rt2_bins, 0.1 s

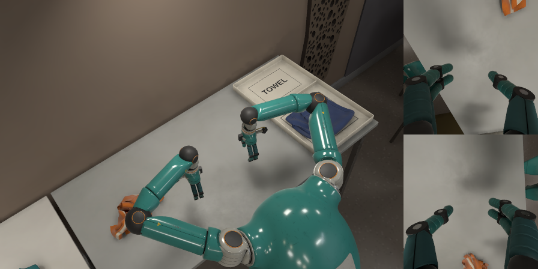R 434 -133 962, 0 0 -100, -97 26 0, 65, tips 0 -42 146, 12 40 147, -12 40 147. L 425 161 958, 0 -1 -100, 96 -27 0, 65, tips 0 41 146, 12 -40 146, -12 -40 147. Base. Camera -362 557 2367, 55 -32 -77, -58 -81 -7

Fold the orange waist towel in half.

0 128 128 128 128 128 128 123 128 128 128 128 128 128 128 128 128 128 128 128 128 128 128 123 128 128 128 128 128 128 128 128 128 128 142 128
